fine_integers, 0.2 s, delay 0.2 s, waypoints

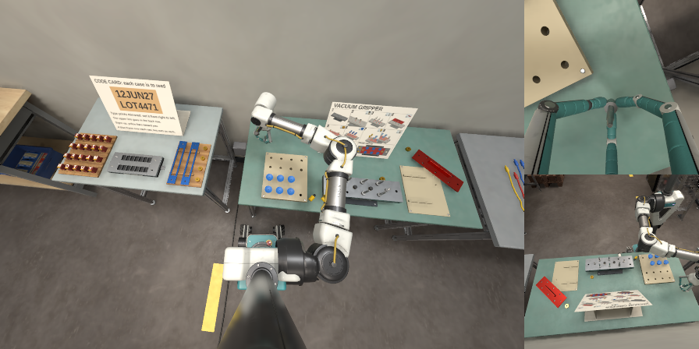R 662 -9 67, 1 0 -100, 87 49 1, 15, tips 0 -15 199, 11 6 199, -12 7 199. Base. Camera 102 -2 958, 36 1 -93, 1 -100 0
66241,-945,6709,15889,27026,46,1493,0,-1460,19871,1118,640,19856,-1218,711,19883,0,0,0

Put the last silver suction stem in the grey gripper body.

58371,-10059,9709,16035,27075,-26,0,0,-596,19611,-56,4,19412,-31,58,19444,5,-17,4
